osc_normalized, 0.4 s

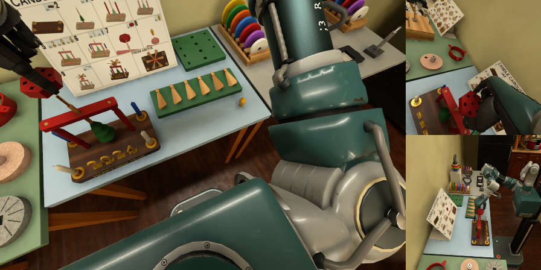R 424 166 1102, -1 0 -100, 85 52 -1, 36, tips 14 12 124, 16 81 126, 6 44 66, -10 42 59, -22 40 53. Base. Camera 109 -25 1325, 38 -17 -91, -40 -92 0

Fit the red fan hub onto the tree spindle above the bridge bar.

[-0.011, 0.009, -0.128, 0.034, 0.003, -0.019, 0.56, 0.000, 0.000, 0.000, 0.000, 0.000, 0.000, 0.000, 0.000, 0.000, 0.000, 0.000, 0.000, 0.000, 0.000, 0.000, 0.000, 0.000, 0.000]
